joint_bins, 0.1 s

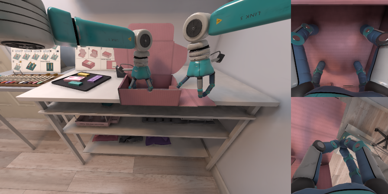R joints 84 22 -84 63 -94 93 72, 516 -120 858, -8 -28 -96, -97 25 1, 4, tips 0 -8 123, 9 0 124, 0 9 123, -98 0 107. L joints 72 23 -67 58 -106 83 101, 560 120 815, 0 -1 -100, 58 82 0, 92, tips 0 53 123, 53 0 123, 0 -52 123, -52 0 123. Torso joints 430. Base. Head 12 32. Camera 163 18 1044, 83 17 -53, 21 -98 0

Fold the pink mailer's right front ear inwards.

131 124 125 125 124 127 112 8 128 128 128 128 128 128 128 128 128 128 128 128 128 128 128 128 128 128 128 196 128 128 128 128 128 128 128 127 128 128 128 128 128 128 128 128 128 128
